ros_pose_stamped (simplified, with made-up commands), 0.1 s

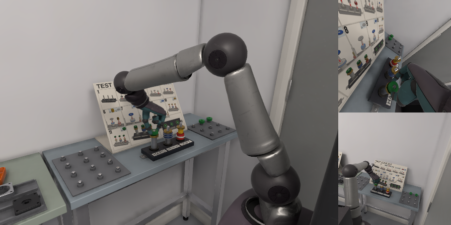R 521 -24 88, 0 -4 -100, -27 -96 3, 13, tips 5 26 123, 17 63 125, 7 45 63, -10 43 56, -22 42 51. Base. Camera -28 547 428, 61 -73 -32, -76 -65 3
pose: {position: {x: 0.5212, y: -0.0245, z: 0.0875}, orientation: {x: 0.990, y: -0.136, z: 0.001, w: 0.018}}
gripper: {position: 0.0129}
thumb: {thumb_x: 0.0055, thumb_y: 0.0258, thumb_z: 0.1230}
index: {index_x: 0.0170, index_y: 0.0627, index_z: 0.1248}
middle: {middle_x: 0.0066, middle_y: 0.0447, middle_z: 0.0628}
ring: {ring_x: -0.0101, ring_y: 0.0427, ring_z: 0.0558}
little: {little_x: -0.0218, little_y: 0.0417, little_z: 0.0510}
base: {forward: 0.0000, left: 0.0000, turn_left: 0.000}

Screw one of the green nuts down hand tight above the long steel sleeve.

pose: {position: {x: 0.5202, y: -0.0241, z: 0.0883}, orientation: {x: 0.993, y: -0.121, z: 0.001, w: 0.017}}
gripper: {position: 0.0000}
thumb: {thumb_x: 0.0262, thumb_y: 0.0628, thumb_z: 0.1080}
index: {index_x: 0.0213, index_y: 0.0303, index_z: 0.1081}
middle: {middle_x: 0.0066, middle_y: 0.0442, middle_z: 0.0634}
ring: {ring_x: -0.0101, ring_y: 0.0437, ring_z: 0.0553}
little: {little_x: -0.0212, little_y: 0.0410, little_z: 0.0512}
